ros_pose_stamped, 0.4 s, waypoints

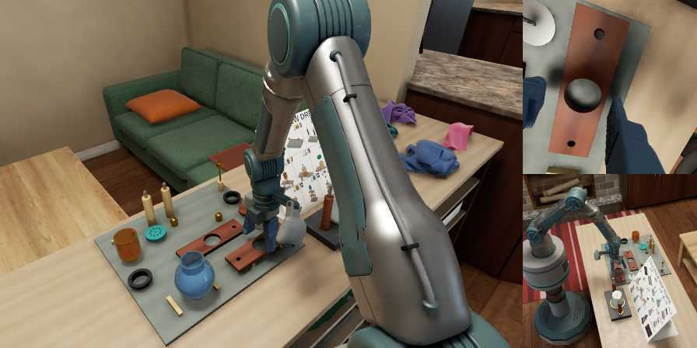R 516 -95 56, -10 -2 -100, -97 -24 10, 74. Base. Camera -33 223 713, 73 -39 -56, -47 -88 0
pose: {position: {x: 0.5164, y: -0.0947, z: 0.0561}, orientation: {x: 0.787, y: -0.616, z: -0.032, w: 0.038}}
gripper: {position: 0.0736}
base: {forward: 0.0000, left: 0.0000, turn_left: 0.000}

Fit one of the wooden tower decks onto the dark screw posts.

pose: {position: {x: 0.5184, y: -0.0956, z: 0.0350}, orientation: {x: 0.787, y: -0.616, z: -0.028, w: 0.034}}
base: {forward: 0.0001, left: -0.0002, turn_left: 0.000}
